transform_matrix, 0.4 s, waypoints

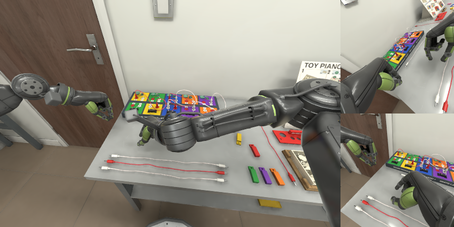R 372 141 94, -6 56 -83, 100 10 -1, 12, tips 15 28 124, 16 67 126, 6 44 74, -10 40 66, -22 39 60. L 439 282 122, 0 -25 -97, -81 57 -14, 0, tips 15 -41 125, 16 -52 126, 7 -44 69, -10 -41 62, -21 -40 56. Base. Head 6 42. Camera 104 11 465, 74 7 -67, 10 -100 0
right matrix: -0.075 0.995 -0.064 0.372 0.825 0.098 0.556 0.141 0.560 -0.012 -0.829 0.094; gripper: 0.012; thumb: 0.015 0.028 0.124; index: 0.016 0.067 0.126; middle: 0.006 0.044 0.074; ring: -0.010 0.040 0.066; little: -0.022 0.039 0.060
left matrix: -0.584 -0.812 -0.002 0.439 -0.785 0.566 -0.250 0.282 0.205 -0.145 -0.968 0.122; gripper: 0.000; thumb: 0.015 -0.041 0.125; index: 0.016 -0.052 0.126; middle: 0.007 -0.044 0.069; ring: -0.010 -0.041 0.062; little: -0.021 -0.040 0.056
base: 0.000 0.000 0.000
head: 0.100 0.733

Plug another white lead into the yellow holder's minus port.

right matrix: -0.021 0.999 -0.038 0.337 0.781 0.040 0.624 0.232 0.625 -0.017 -0.781 0.069; gripper: 0.011; thumb: 0.014 0.028 0.124; index: 0.015 0.067 0.126; ring: -0.010 0.040 0.065; little: -0.021 0.039 0.060
left matrix: -0.312 -0.945 -0.101 0.346 -0.862 0.326 -0.388 0.284 0.399 -0.034 -0.916 0.072; thumb: 0.015 -0.046 0.123; index: 0.017 -0.047 0.124; middle: 0.007 -0.043 0.069; ring: -0.010 -0.041 0.061; little: -0.021 -0.040 0.055
